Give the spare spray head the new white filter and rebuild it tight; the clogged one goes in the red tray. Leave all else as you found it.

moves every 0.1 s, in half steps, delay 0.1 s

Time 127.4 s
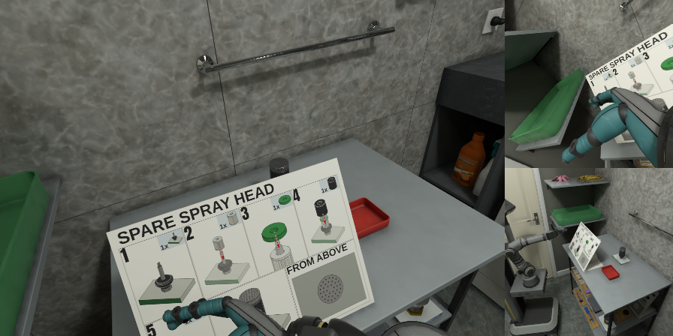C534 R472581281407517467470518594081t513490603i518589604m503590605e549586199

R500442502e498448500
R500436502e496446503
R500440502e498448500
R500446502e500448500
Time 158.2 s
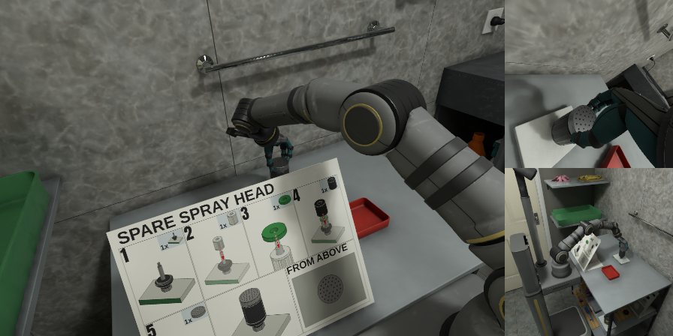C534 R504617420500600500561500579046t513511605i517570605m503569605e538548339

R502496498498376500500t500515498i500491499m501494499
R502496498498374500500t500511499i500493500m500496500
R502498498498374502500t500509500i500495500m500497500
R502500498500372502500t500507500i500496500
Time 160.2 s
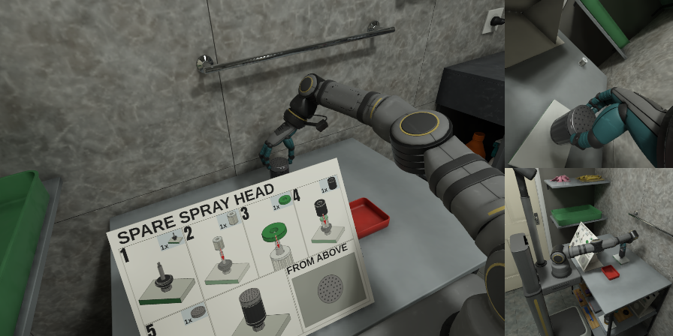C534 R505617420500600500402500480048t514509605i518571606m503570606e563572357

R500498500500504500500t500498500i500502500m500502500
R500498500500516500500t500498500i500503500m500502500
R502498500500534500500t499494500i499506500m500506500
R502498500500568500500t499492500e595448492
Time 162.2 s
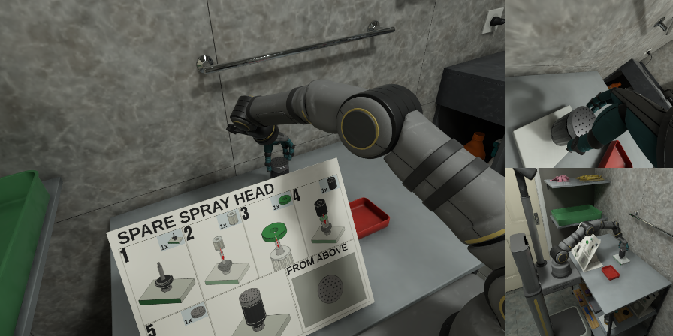C534 R504617420499600500572501569063t513501605i517577606m503577606e537553340

hold
hold
R500500498t500501500i500499500m500497500
Rt500507500i500493500m500492500
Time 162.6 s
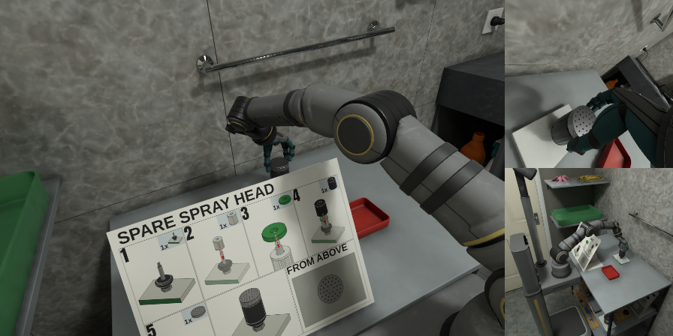C534 R504617420500600500574500567063t513501605i517577606m503577606e536554341

R502500498t500510500i500490500m500495500
Ri500496500m500495500
Rt500503500i500503500m500501500
R500498498500498500500t500505499i500496499m500497499
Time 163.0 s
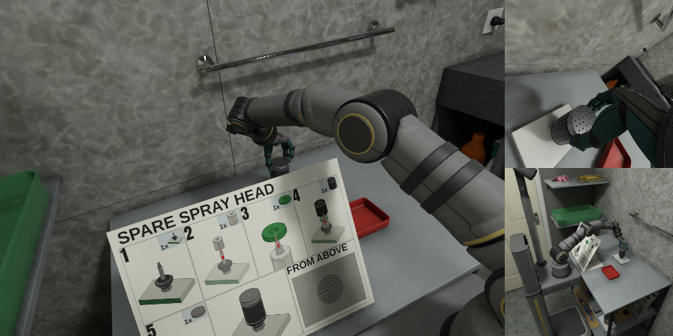C534 R505617420500600500574500567051t513509605i517572606m503572606e536554340

R500498500500486500500t501522496i500483498m500491498
R502498500500466500500t503537489i500473495m500484497
R502498500500434500500t504541486i499471494m500483496
R502496498500404502500t504539486i499472493m501482496
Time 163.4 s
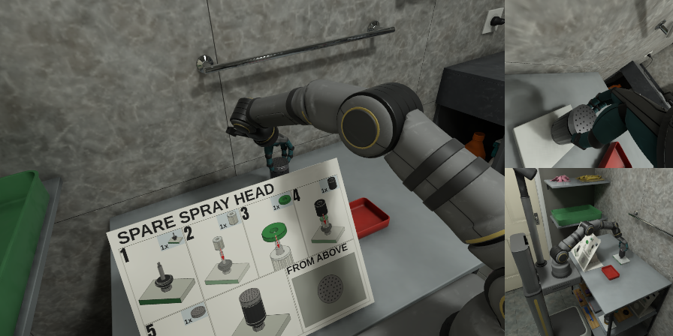C534 R505618420501600500565500576046t512512604i518569605m503570605e537551340

R502496498500382502500t504534490i499477495m501485497e579422482
R502496498500374502500t503527493i500482497m501489498
R500496498500374502500t501519497i500487499m501492499
R500498498498374502500t500514498i499490499m501494499
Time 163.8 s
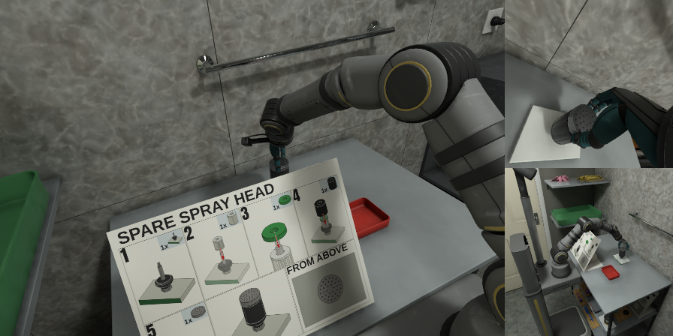C534 R505618419500600500502500600045t513511604i518569605m502570605e548539337

R500500498498374500500t500510499i499493500m501495500
R500500498500374502500t501507500i499494500m501495500e641572574
R500496500500374502500t501506500
R502494500499374504500t502511499i500492499m501492499
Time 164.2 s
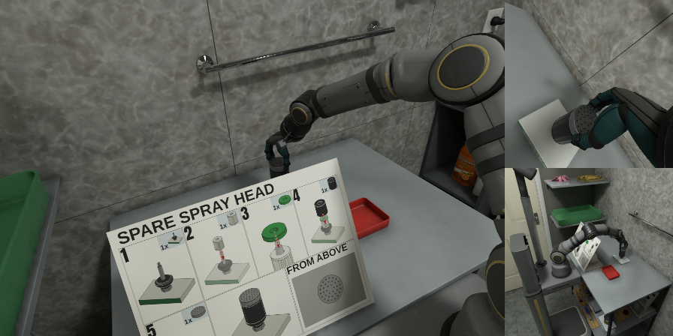C534 R505618419502600500433501574048t511510605i517570605m502571605e568541344

R504494503497374504500t503520496i500487498m501490498
R504496503497376504500t504532492i500481497m501487498
R502496500497394504500t504536490i500479496m501487497
R502496498500418502500t502531492i499481497m501489498
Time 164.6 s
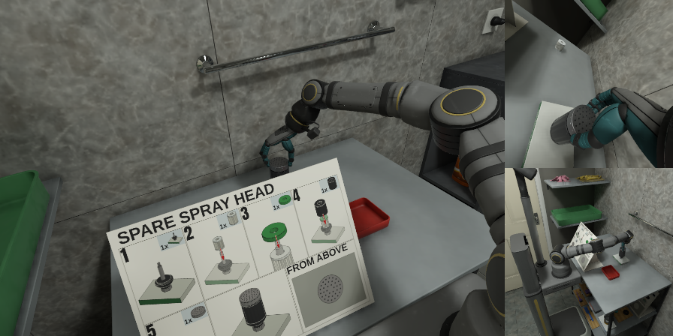C534 R505617420501600500400501509046t513510605i518568605m503569605e577563355

R501496496500450502500t501526494i499484497m501491498
Rt500519497i499488499m501493499
Rt499514498i499491499m501494499
Rt499510499i499494499m501496499
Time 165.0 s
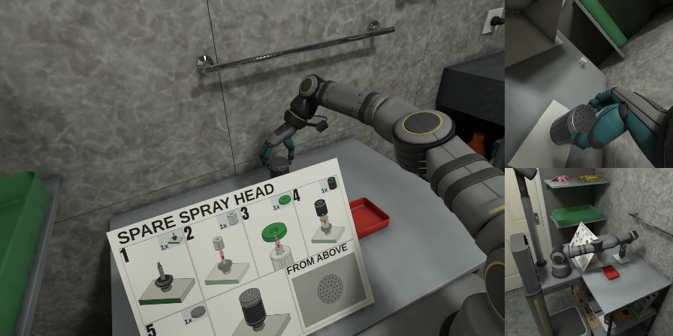C534 R505617420499600500402499480046t513510604i518569605m503569605e564572357

Rt500508500i500496500
Rt500506500i500497500m501497500
Rt500502500i500499500m500499500
R502496498500502500500t500501500i499500500m500501500
Rt500499500i500501500m500501500
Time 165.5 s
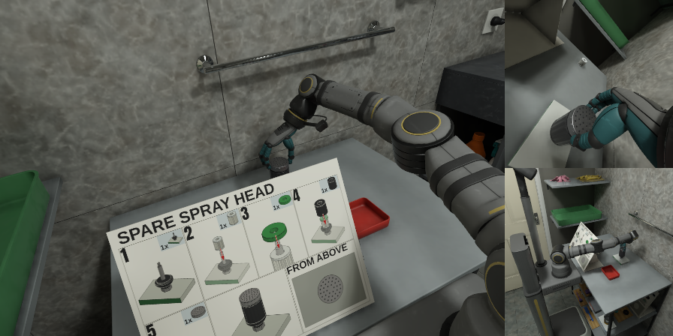C534 R505617420500600500402500480049t512508605i518570605m503570606e564572357

R502496500500504500500i500502500m500502500
R502498500500516500500t501498500i500502500m500502500
R500498500500534500500t501494500i500505500m500505500
R500498500500566500500t501492500i500507500m500506500
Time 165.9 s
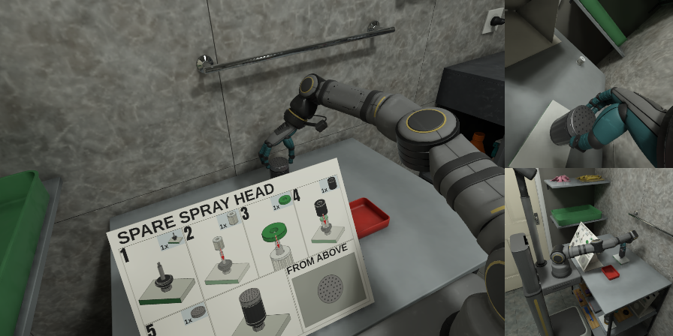C534 R505617420500600500401500486053t512506605i517572605m503572606e565571357

R500498498500596500500t500494500i500505500m501504500e588420476
R501500496500616500500t500498500i500502500
R499502494500624500500t500501500
R499504496500626500500
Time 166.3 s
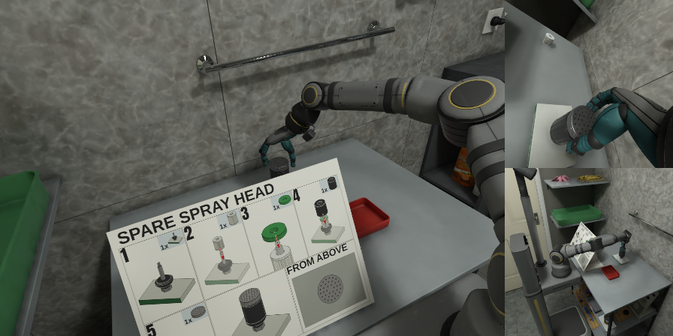C534 R505617419501600500409501541065t513500605i517578605m503577606e579559354

R500502498500626502500
R502496502502626502500
R501490504504626503500e372454437
R499488506504626499500e384490455
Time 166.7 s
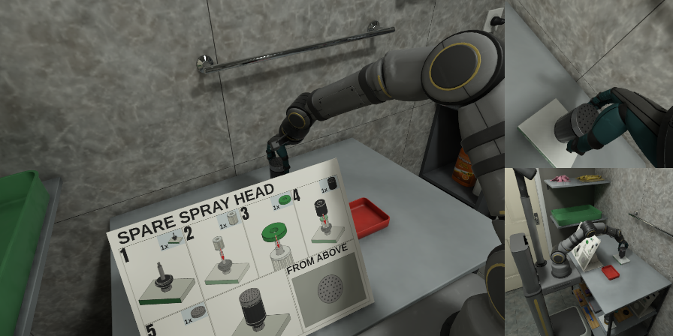C534 R505618419500600498461502592064t513501605i517578606m504577606e565539342

R497490506504628499500
R497494506503628496500
R498496502503624496500
R498498500501604496500
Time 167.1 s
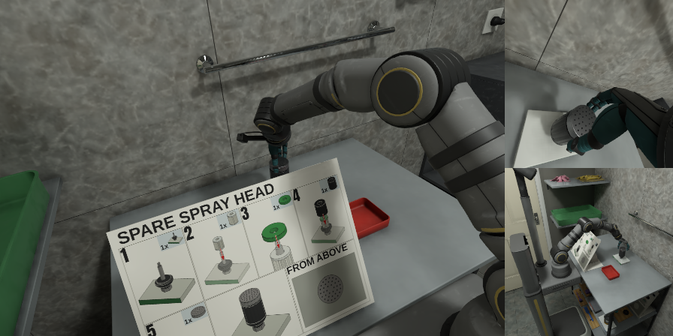C534 R505617420499600499536501593064t513501605i517578605m504577606e547540337

R496498497500580498500
R498500498500548498500
hold
hold
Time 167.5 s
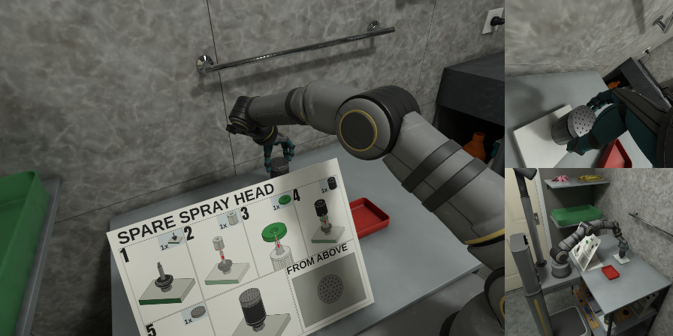C534 R504617420500600500573500568064t513501605i517578605m504577606e537552340

hold
R500498500500500500500
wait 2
Rt500502500i500498500m500497500
R502498500t500507500i500492500m500492500
Rt500503500i500498500m500499499
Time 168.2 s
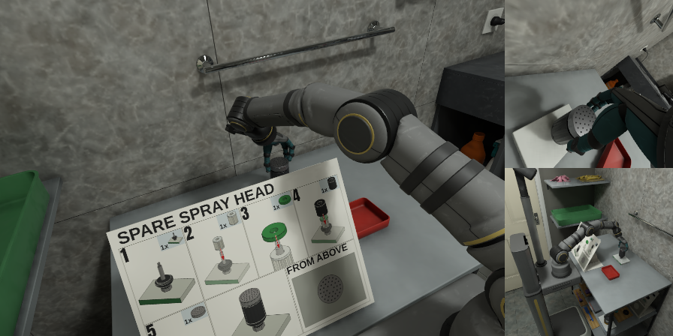C534 R504617420500600500574500568063t513501605i517577605m504577606e536554340

Rt501518499i500489500m500495499
Rt502532494i500480498m500490498
R502498500500498500500t504543486i500471494m500484497
R502498500500486500500i499472494m500485497
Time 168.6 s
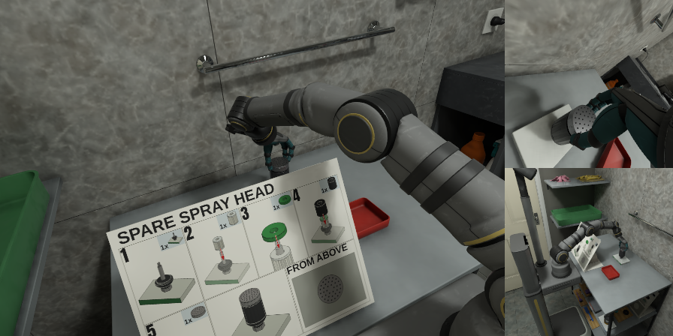C534 R504617420500600500574500568048t513511605i518571606m504572605e536554340

R502496500500468500500t503540485i499470492m500482496
R504496501500434500500t502535489i499474494m500484497
R504496499500404500500t501528493i499479496m501487498
R504496499500382500500t500521496i499486498m501491499e579422482
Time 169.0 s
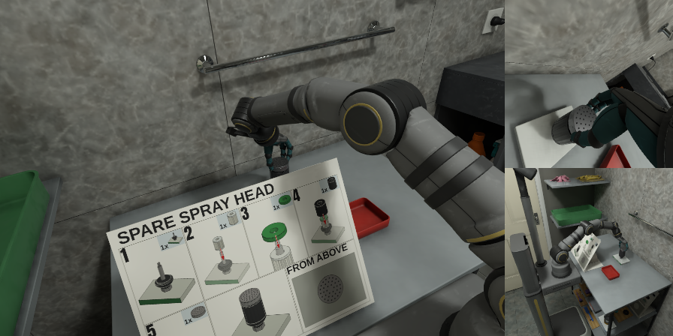C534 R504617420500600500561500579045t514512605i518569605m503569605e539548339

R503496496500376500500t500515498i499490499m501494499
R503498496500374500500t499511499i499493500m501495500
R503500496500374502500t499508499i499495500m500496500
R502500498500374502500t499506500i500495500m500497500
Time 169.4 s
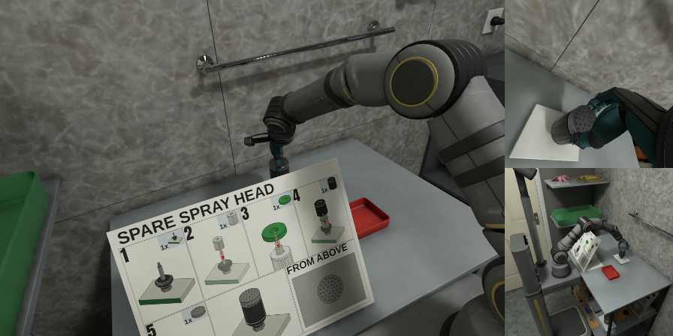C534 R504617419501600499494501600047t514510605i518570605m503570605e552537337

R502500500500374502500t499510499i500492499m500494499
R502496502500374502500t500517497i500487498m501492498e628608577
R504494503499374504500t502527494i499482497m501489497
R505494505499374506500t503528494m501489498
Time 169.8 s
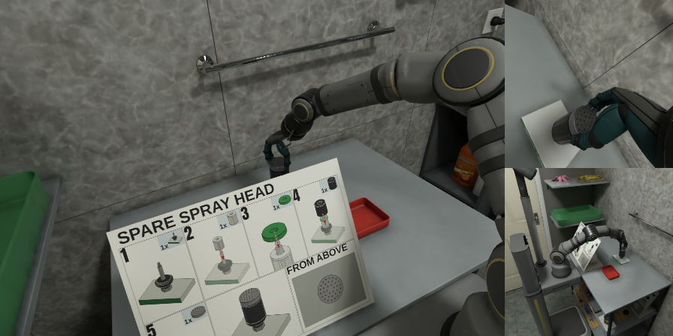C534 R504617419503600500427502568047t512510605i518569605m503570605e573545347

R503494505499376506500t503526494i499485498m501490498
R504494503499394504500t501524496i499486499m501492499
R502496502497418504500t498520497i499489499m500494499
R502496500498452502500t496516498i499490499m500495499
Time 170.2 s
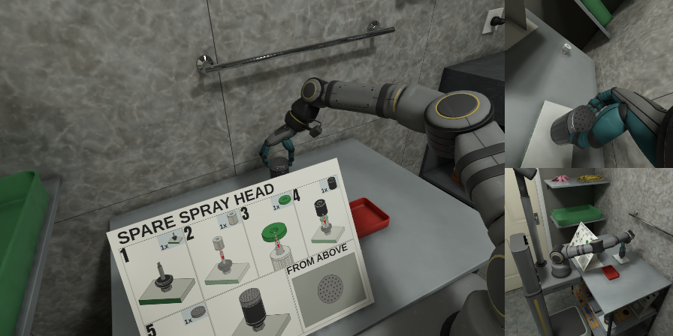C534 R505617420501600501400501502046t516510605i518569605m504568605e574567356

R500496498498476502500t496513498i499492499m500495499
Rt495511498i499493499m501496499
Rt496511499
Rt497515498i499491499m501495499
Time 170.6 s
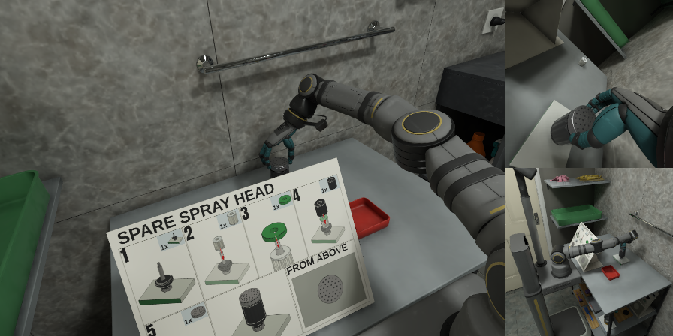C534 R505617419500600500402500480047t514509604i518569605m504569605e563572357

Rt499514498i500492499
R502496502500502500500t500505500i500498500m500498500
R502496502500504500500t500499500i500501500m500501500
Rt500498500i499502500m500502500
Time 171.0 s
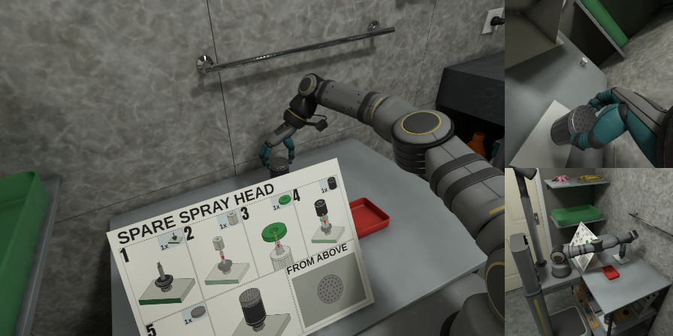C534 R505617420500600500402500480048t514509604i518569605m504569606e563572357

R500498500498506502500t500498500i499502500m500502500
R500498500498516502500t500498500i500502500m500502500
R500498500500534500500t499494500i500505500m500505500
R500498500500566500500t499494500i500506500m500506500
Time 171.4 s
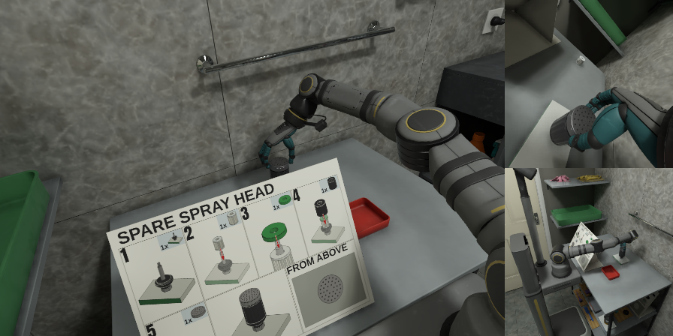C534 R505617420500600500401500486053t514506605i518572605m504572606e565571357

R500500498500596500500i500504500
R501500496500616502500t499498500
R501502494500624500500e504378446
R501504496500626500500
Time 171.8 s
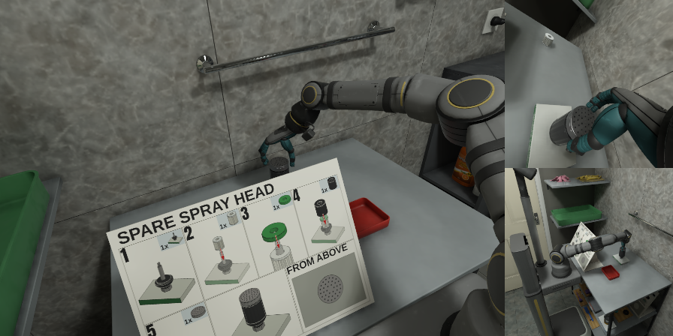C534 R505617420501600500409501541064t513501605i518577605m504577606e578558354

R498502498500626500500t500501500m499500500
R500496502502626502500
R499490504504626501500
R501488506504626501500
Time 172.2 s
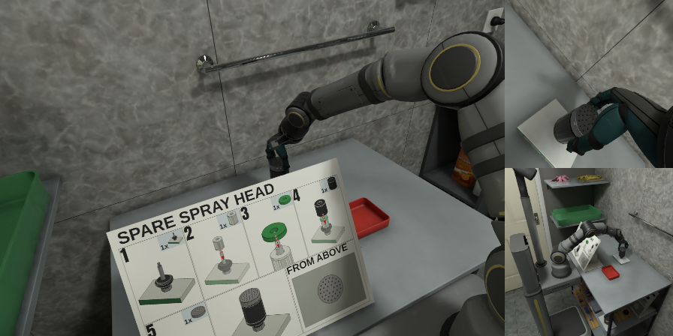C534 R505618419500600498462502592063t513501605i518577605m503577606e565540342

R499490506504626499500e398520479
R497494504502626498500e410548501
R498498502501624496500
R498498500501606496500
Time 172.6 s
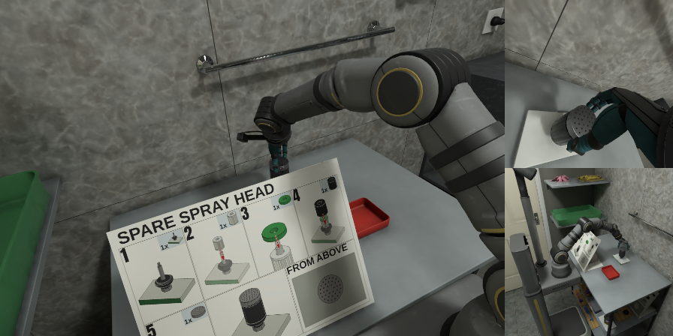C534 R505617420498600499535501594063t513502605i518577605m503577606e547540337

R498500498501582496500
R498500498500548498500
R500500498500522498500
hold
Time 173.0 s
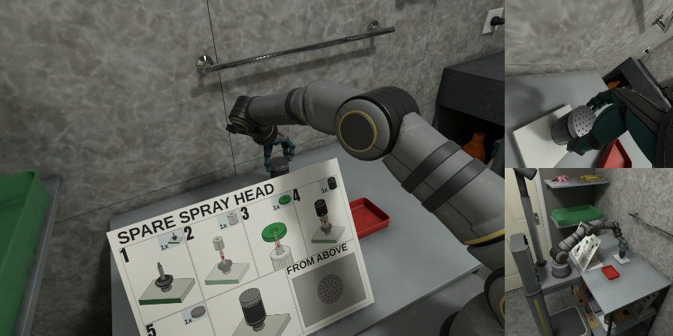C534 R504617420499600500573501568063t513502605i518577605m503577606e536553340

hold
hold
R500500498t500503500i500498500m500498500
Rt500508500i500492500m500492500
Rt500504500i500497500m500499499
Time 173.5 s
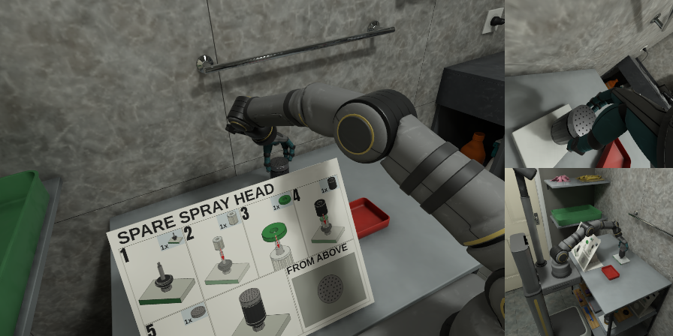C534 R504617420500600500574500567061t513503605i518576605m503576606e536554340

Rt501518499i500488500m500494499
R500500500t502532494i499479498m500491498
R500500500500498500500t503541487i499471495m501486498
R500498500500486500500i499471494
